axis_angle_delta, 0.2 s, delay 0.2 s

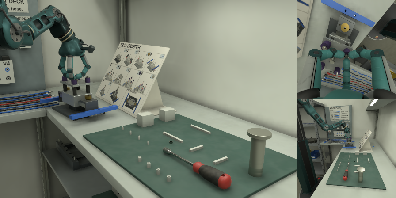R 464 327 147, 0 -1 -100, -100 -2 0, 13, tips 0 -15 137, 13 7 136, -13 7 136. Base. Camera 112 -756 361, 52 81 -26, 84 -54 0

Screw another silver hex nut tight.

position: 0.0 0.0 -0.1; rotation: 0.02 0.02 1.00 17.4; gripper: 1.3; thumb: 0.0 0.0 0.0; index: 0.0 0.0 0.0; middle: 0.0 0.0 0.0
base: 0.0 0.0 0.0
